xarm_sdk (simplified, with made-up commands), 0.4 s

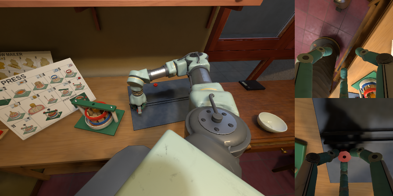R 397 -350 28, 0 0 -100, -93 -37 0, 26, tips 0 -20 146, 20 12 146, -16 10 146. L 473 294 218, 0 0 -100, 98 18 0, 60, tips 0 38 147, 33 -19 147, -33 -19 146. Base. Head -49 46. Camera 78 -61 582, 45 -52 -72, -76 -65 0
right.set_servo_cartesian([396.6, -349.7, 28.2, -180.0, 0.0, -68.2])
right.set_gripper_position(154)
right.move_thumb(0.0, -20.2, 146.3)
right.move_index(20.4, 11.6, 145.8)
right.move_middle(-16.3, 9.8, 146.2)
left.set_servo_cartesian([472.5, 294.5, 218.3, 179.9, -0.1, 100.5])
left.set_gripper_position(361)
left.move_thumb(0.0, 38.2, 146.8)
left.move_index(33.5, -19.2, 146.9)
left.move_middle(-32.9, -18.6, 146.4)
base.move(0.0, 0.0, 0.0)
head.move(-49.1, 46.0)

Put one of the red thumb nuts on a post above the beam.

right.set_servo_cartesian([396.2, -349.9, 32.8, -180.0, 0.0, -68.2])
right.set_gripper_position(64)
right.move_thumb(0.0, -8.1, 140.9)
right.move_index(5.2, 3.4, 138.7)
right.move_middle(-0.5, 0.1, 138.0)
left.set_servo_cartesian([472.6, 294.4, 218.3, 179.9, -0.1, 100.5])
left.move_thumb(0.0, 38.6, 146.9)
left.move_index(33.3, -19.2, 147.0)
left.move_middle(-33.0, -18.8, 146.3)
base.move(0.0, -0.1, 0.0)
